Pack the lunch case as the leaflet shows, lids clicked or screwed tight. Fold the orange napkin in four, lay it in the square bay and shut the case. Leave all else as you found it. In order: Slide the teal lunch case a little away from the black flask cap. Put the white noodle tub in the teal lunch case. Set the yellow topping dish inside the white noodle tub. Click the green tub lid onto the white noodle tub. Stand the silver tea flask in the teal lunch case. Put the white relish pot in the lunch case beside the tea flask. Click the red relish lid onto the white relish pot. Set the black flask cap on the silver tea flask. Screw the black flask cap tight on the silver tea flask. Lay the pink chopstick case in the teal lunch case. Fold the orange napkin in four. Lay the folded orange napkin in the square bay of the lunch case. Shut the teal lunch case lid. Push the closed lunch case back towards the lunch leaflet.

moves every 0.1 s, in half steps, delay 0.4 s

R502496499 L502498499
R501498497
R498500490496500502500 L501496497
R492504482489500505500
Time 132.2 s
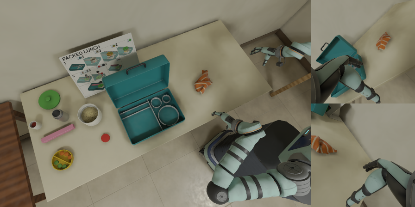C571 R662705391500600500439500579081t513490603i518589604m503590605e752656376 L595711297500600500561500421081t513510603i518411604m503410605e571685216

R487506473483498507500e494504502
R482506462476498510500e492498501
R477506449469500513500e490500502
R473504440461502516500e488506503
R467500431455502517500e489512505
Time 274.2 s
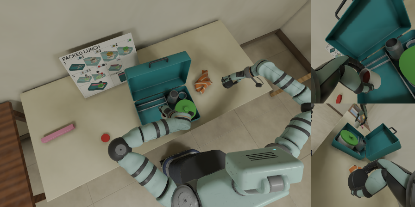C571 R620720358500600500401500511053t513509605i517575607m503574605e691674303 L522720309500600500564500423037t512488605i517439605m503439605e471665257

hold
hold
Rt503531493i498485500m502481497
hold
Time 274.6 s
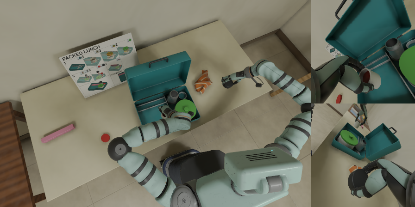C571 R621720358500600500401500511053t513509605i517575607m503574605e691674303 L522720309500600500564500423037t513488605i517439605m503439605e471664258

hold
hold
hold
L518490518500504500500
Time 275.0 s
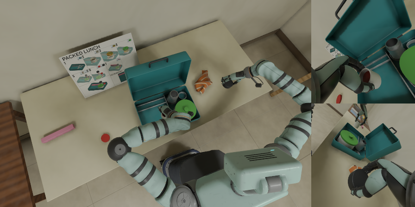C571 R620720358500600500401500511053t514509605i517575607m504574605e691674303 L522720309500600500564500423037t513488605i517439605m504439605e471664258

Rt500532493i499486500m501482497 L540484540500508500500
L557480554500508500500
L568480560500508500500
L577484559501508502500
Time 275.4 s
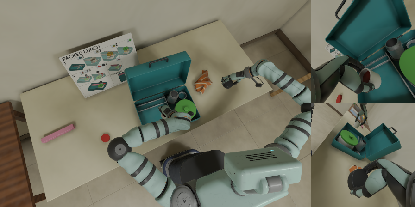C571 R620720358500600500401500511053t515509605i517575607m504574606e691674303 L522720310500600500564500423037t513488605i517439605m504439605e471664258

L578492556
L576498557502500499500e580520551
L570506560502496499500e582526546
Rt499532492 L554518568502490499500e582534540
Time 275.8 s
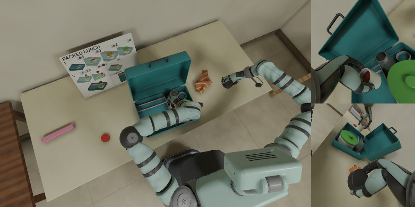C571 R620720358500600500401500511053t514509605i517575607m504574606e691674303 L538716324499600499558500419037t514488605i517439605m504439605e486664271

L535528574502486499500t501467490i500520494
L515546567503484501500
L502562551503486501500
L496562528
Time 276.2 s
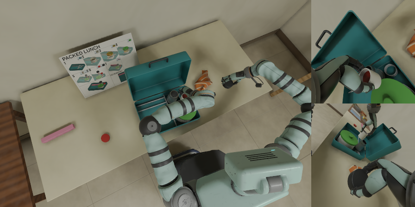C571 R620720358500600500401500511053t514509605i517575607m504574606e691674303 L552718337498600498560500420037t514488605i517439605m504439605e500666280

L496558506504498498500
L497548499
L498536496
L498522496
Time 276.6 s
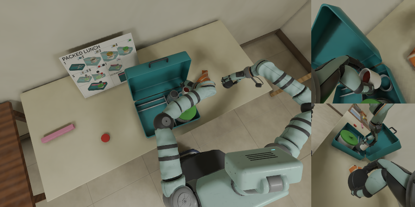C571 R620720358500600500401500511053t512509605i517575607m504574606e691674303 L556729350498600497569499427036t512488605i519439605m504439605e515676285

L498510496
Lt504467490i498520494
L498498496
hold
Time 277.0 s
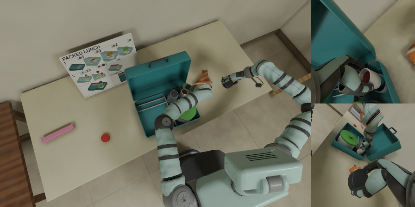C571 R620720358500600500401500511053t512509605i517575607m504574606e691674303 L556740351498600498569500427036t512488605i519439605m504439605e516683286

hold
hold
L501498497
L500502496499500503500
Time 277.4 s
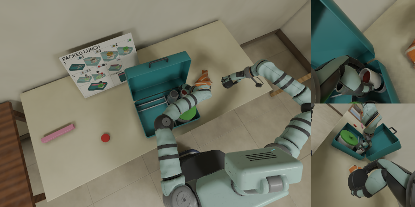C571 R620720358500600500401500511053t512509605i517575607m504574606e691674303 L555741351498600499569500427037t513488605i519439605m504439605e516684286

L498506496
L498504496
Rt502532492 L498504496
L498506496
L498506496
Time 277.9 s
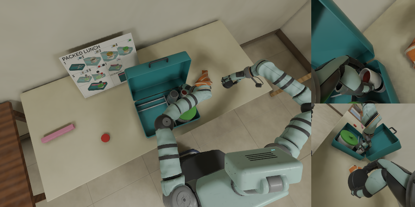C571 R620720358500600500401500511053t512509605i517575607m504574606e691674303 L556742351498600498569500427037t513488605i518439605m504439605e516684286

L498506496
L498508496
L499508498
L499506498
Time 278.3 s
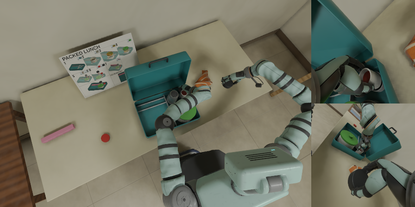C571 R620720358500600500401500511053t513509605i517575607m504574606e691674303 L556744351497600498569500427037t513488605i518439605m504439605e517685286

L498506496
L498506496
L498506496
L498506496
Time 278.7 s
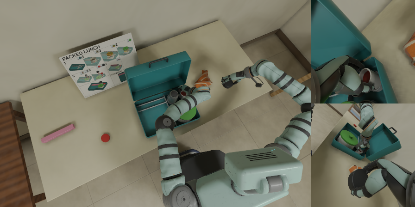C571 R620720358500600500401500511053t513509605i517575607m504574606e691674303 L556746351497600498569500427037t513488605i518439605m504439605e517687286

hold
hold
hold
L498498496t502482497i499510498m500507498
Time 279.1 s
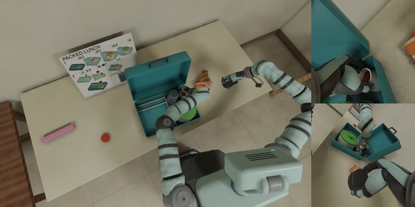C571 R620720358500600500401500511053t513509605i517575607m504574606e691674303 L556748351497600498569501427037t513488605i518439605m504439605e517688285

L500494496t501500500i500500501m500501500
Lt500501500i500499500m500499500
L499494498t499501500i500499500m500498500
L499482498t499501500i500498500m500498500
L498470496t500502500i500498500m500497500
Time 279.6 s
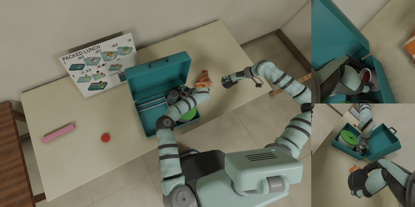C571 R620720358500600500401500511053t513509605i517575607m504574606e691674303 L556748351497600498569500427037t513488605i518438605m504439605e517688285

L498462496t500506500i500492500m500492500
L498458496t500503500
L498464496t500501500i499495500
L499472498
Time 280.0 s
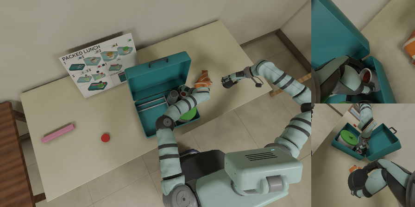C571 R620720358500600500401500511053t513509605i517575607m504574606e691674303 L556747351497600498569500427042t513491605i519436606m504436606e517688286

L499480498t500499500
L498488496t500499500
L498492496
hold
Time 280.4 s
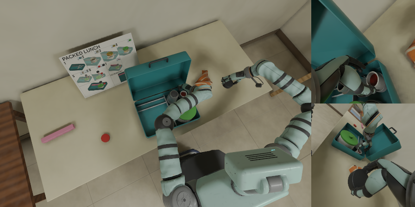C571 R620720358500600500401500511053t513509605i517575607m504574606e691674303 L556739351497600498569500427053t513494605i518429606m504429606e516683286

hold
hold
L498470496t500506500i500493500m500493500
L496444495t500507500
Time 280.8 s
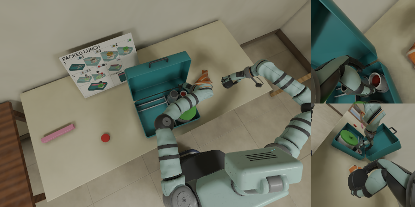C571 R620720358500600500401500511053t513509605i517575607m504574606e691674303 L556737351497600498569500427052t513493605i518429606m504429606e516682286

L478442483500496500500
L455452471500494500500
Rt503532492i500486500m500482496 L431470459500492500500
L416488450500490500500
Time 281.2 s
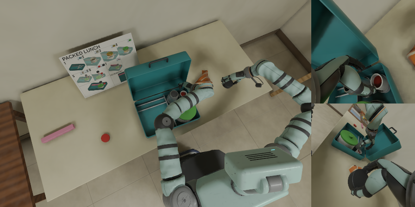C571 R620720358500600500401500511053t513509605i517575607m504574606e691674303 L556733351497600498569501427058t513496605i518425606m504425606e516680286

L410498446500490500500
L409504447500490500500
L409508447498490501500
L410510446497490499500
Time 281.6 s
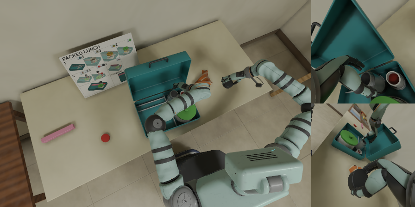C571 R620720358500600500401500511053t514509605i517575607m503574605e691674303 L542725343498600499573501431066t513500605i518422606m504422605e501672281

L410510446497488499500
Rt500532492 L409512447498486501500
L409510447500486500500
L410510446500486500500
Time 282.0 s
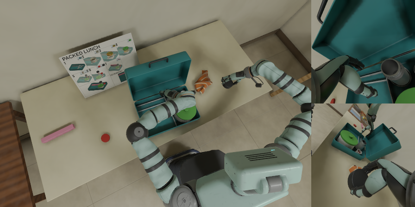C571 R620720358500600500401500511053t515509605i517575607m503574605e691674303 L524726333498600500577501436066t513500605i518422606m504422605e487670274

L410508446498484501500
L409508447498482501500
L409506449500482500500
L411506448500484500500
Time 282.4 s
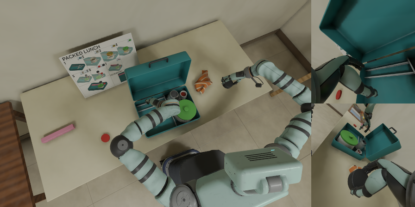C571 R620720358500600500401500511053t514509605i517575607m503574605e691674303 L505729322499600500583501444066t513500605i518422606m504422605e472670260

L410506446500484500500
Rt499532492 L411504448500482500500
L413504447500482500500
L415504447500482500500
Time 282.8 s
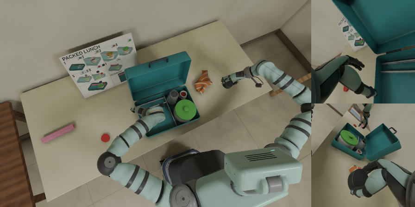C571 R620720358500600500401500511053t514509605i517575607m503574605e691674303 L482731309499600500590501456066t513500605i518422606m504422605e459670240

L415506447500484500500
L413508447500484500500
L413510447501484502500
L415514447501484502500
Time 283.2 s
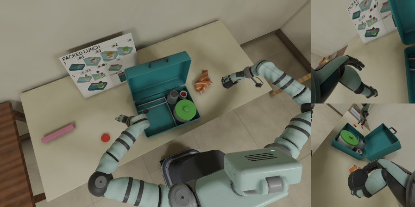C571 R620720358500600500401500511053t513509605i517575607m503574605e691674303 L465733299500600500595500467066t513500605i518422606m504422605e455669228

L423524450500484500500
L435534458500486500500
L459536474500490500500
L485532489
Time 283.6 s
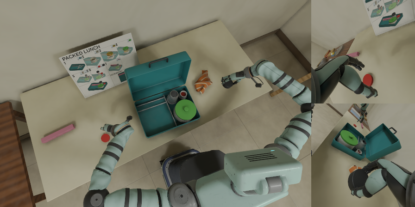C571 R620720358500600500401500511053t513509605i517575607m503574605e691674303 L445735287500600500598500479066t513500605i518422606m504422605e453668213

L498522496
L501510497
L501504497
hold
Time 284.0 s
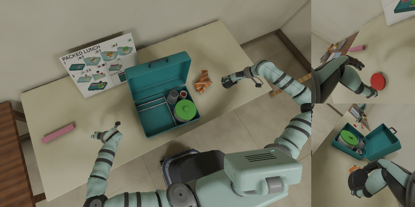C571 R620720358500600500401500511053t513509605i517575607m503574605e691674303 L433744280500600500599500488066t513500605i518422606m504422605e453669208

hold
hold
hold
hold
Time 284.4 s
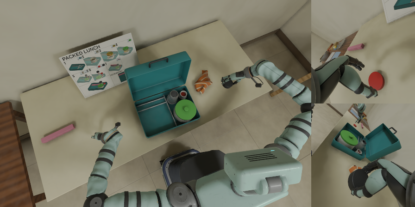C571 R620720358500600500401500511053t513509605i517575607m503574605e691674303 L433746280500600500599500488066t513500605i518422606m504422605e453670209

L504496498
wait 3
L502510499500492500500
L503522501500484500500
L501530502500482500500
L500532500501486502500
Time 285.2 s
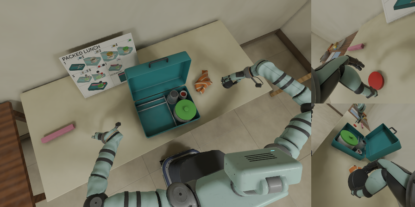C571 R620720358500600500401500511053t513509605i517575607m503574605e691674303 L433746280500600500599500488066t513500605i518422606m504422605e453670209

L499530498501492502500
L501524497
L502514499
L502506499500500500500
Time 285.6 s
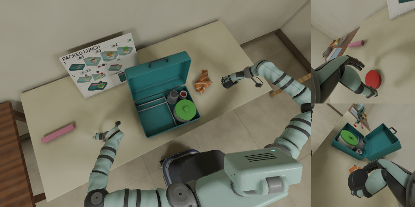C571 R620720358500600500401500511053t513509605i517575607m503574605e691674303 L433752280500600500600500499066t513500605i518422606m504422605e452674214

L501502497
L501500497
hold
hold
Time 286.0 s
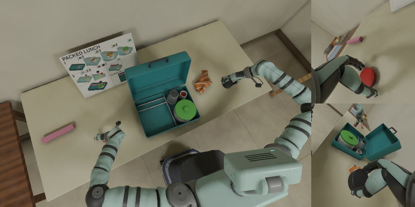C571 R620720358500600500401500511053t513509605i517575607m503574605e691674303 L433757281500600500600500501066t513500605i518422606m504422605e452676215

Lt500498500m500502500
Lt500496500i500502500m500505500
hold
Lt500496500i500502500m500505500
Lt500496500i500502500m500505500
Lt499496500i500502500m500505500
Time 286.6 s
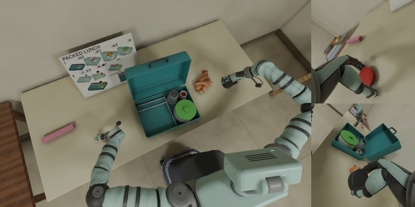C571 R620720358500600500401500511053t513509605i517575607m503574605e691674303 L433758280500600500600500501065t513500605i518422606m504422606e452676215

Lt499496500i500502500m500505500
Lt500496500i500502500m500505500
Lt500501500i500502500m500502500
Li500502500m500500499
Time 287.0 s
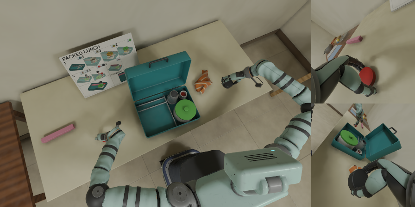C571 R620720358500600500401500511053t513509605i517575607m503574605e691674303 L433758280500600500600500501057t513495605i518424606m504428606e452676215

Li500502500
Li500503500
Lt500501500
Li500503500
Rt502531493i498486500m502482497 Li500503500
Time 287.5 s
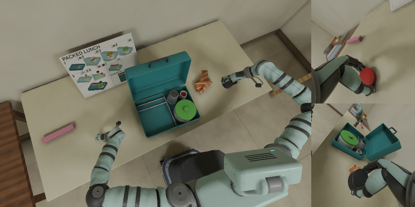C571 R620720358500600500401500511053t513509605i517575607m503574605e691674303 L433758280500600500600500501052t513494605i518427606m504432606e452676215

Li500504500
Li500504500
Li500505500
Lt500495500i500504499m500501500
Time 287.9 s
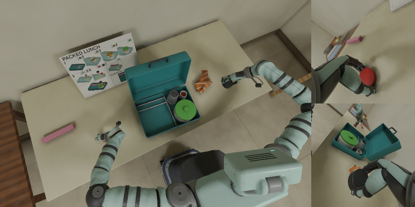C571 R620720358500600500401500511053t513509605i517575607m503574605e691674303 L433758280500600500600500501051t513495605i517430606m504432605e452676215

Lt501481499i500511498m500506500
Lt502468494i500518495m500510498
Lt503465493i499521495m500510498
L501494497t503465491i499524493m500512497
L501476497t503465491
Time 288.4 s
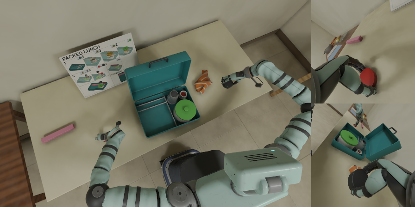C571 R620720358500600500401500511053t513509605i517575607m504574605e691674303 L433758280500600500600500501049t512495605i518435606m504432605e452676215

L499456498
L500456500
L502466499
L501478497
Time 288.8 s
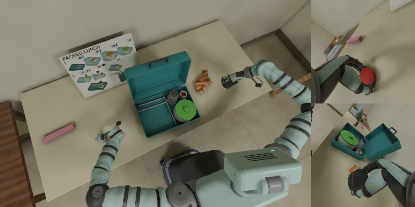C571 R620720358500600500401500511053t513509605i517575607m504574605e691674303 L433757280500600500600500501045t512492605i518435605m503434605e452676215

L500486500
L500492500
L501494497
hold
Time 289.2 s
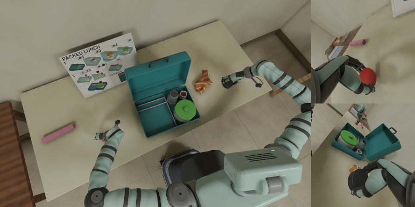C571 R620720358500600500401500511053t513509605i517575607m504574605e691674303 L433749280500600500600500501045t512492605i518435605m503434605e453673213

hold
hold
L523490519500506500500
L548482538500512500500
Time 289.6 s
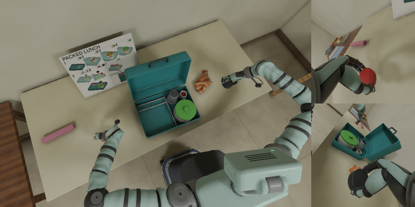C571 R620720358500600500401500511053t513509605i517575607m504574605e691674303 L433748280500600500600500501045t512492605i518435605m503434605e453672212

L566478550500516500500e503500544
L576474557500518500500
Rt500531493i500486500 L581472559500520500500
L580474558500520500500
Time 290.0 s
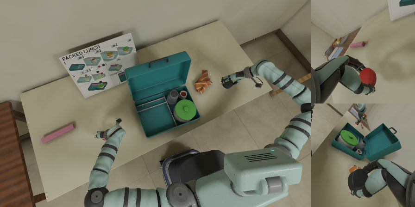C571 R620720358500600500401500511053t513509605i517575607m504574605e691674303 L438746285500600500600500497045t512492605i518435605m503434605e453673215

L580474558500520500500
L581474555502520499500
L582474552502518499500
L586474551499518498500e527496571
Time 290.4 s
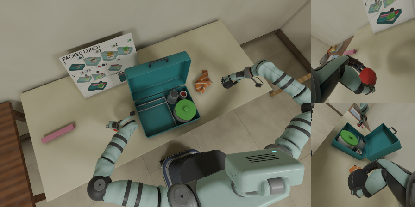C571 R620720358500600500401500511053t513509605i517575607m504574605e691673303 L454741296499600500599501484045t512492605i518435605m503434605e454673224

L586476551499518498500
L585476549500518500500
L587474548502518499500
L588478544502518499500
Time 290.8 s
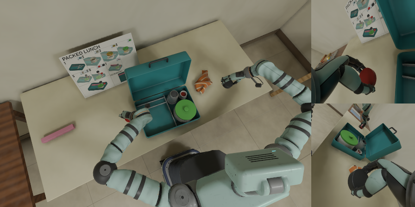C571 R620720358500600500401500511053t512509605i518575607m504574606e691673303 L472736309499600500595501470045t512492605i518435605m503434605e457673237

L588478544500518500500
Rt502532493 L588478544500516500500
L589478543502516499500
L591478542502516499500
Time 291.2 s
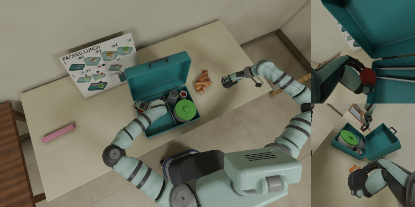C571 R620720358500600500401500511053t512509605i518575607m504574606e691674303 L491732321499600500590500457045t512492605i518435605m503434605e465672252

L589480541502516499500
L588480539502514499500
L590482538501514497500
L590484540501514497500
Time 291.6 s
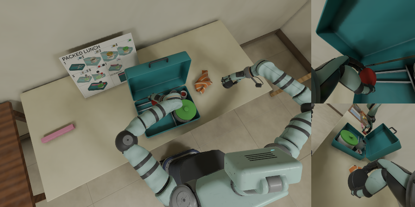C571 R620720358500600500401500511053t513509605i518575607m504574606e691674303 L512727331499600500584501446045t512492605i518435605m503434605e476671265

L590488540502514499500
L590492538502512499500
L584506534502512499500
L573524530502512499500
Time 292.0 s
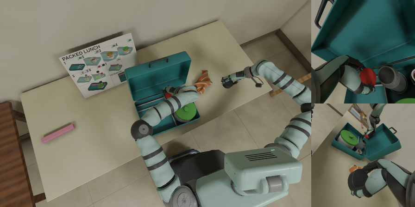C571 R620720358500600500401500511053t513509605i518575607m504574606e691674303 L535724342500600499577500436045t512492605i518435605m503434605e496670279

Rt503532492m500482497 L544542518502508499500
L515554505
L499550498504502498500
L497538497
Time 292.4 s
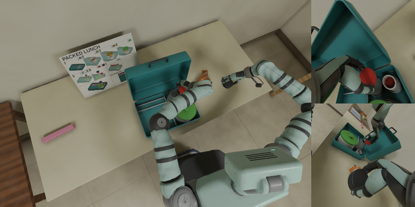C571 R620720358500600500401500511053t513509605i518575607m504574606e691674303 L554726350499600499570500429045t512492605i518435605m503435605e514674285

L497522497
L498510496
L498504496
hold
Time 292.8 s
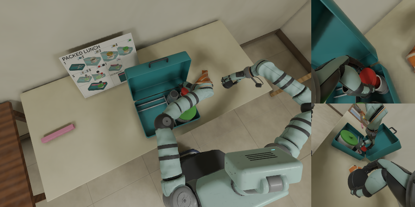C571 R620720358500600500401500511053t514509605i518575607m503574606e691674303 L556736351499600500569500428045t512492605i518435605m503435605e516680286

hold
hold
hold
hold
